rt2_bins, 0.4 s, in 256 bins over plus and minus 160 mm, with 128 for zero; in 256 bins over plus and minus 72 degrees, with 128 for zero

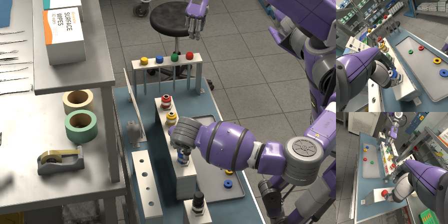R 375 -288 274, 1 -1 -100, 56 83 0, 40, tips 15 19 124, 24 74 125, 6 74 126, -9 41 66. L 520 151 148, 0 0 -100, 3 100 0, 25, tips 17 -27 124, 24 -66 125, 5 -66 125, -10 -41 58. Base. Camera 773 1155 1268, -15 -72 -68, -98 19 1

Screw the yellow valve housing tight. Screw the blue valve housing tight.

0 128 128 128 128 128 128 149 128 128 128 128 128 128 128 128 128 128 128 128 127 128 128 128 128 120 228 126 128 128 128 128 128 128 128 128 128 127 127 128 128 128
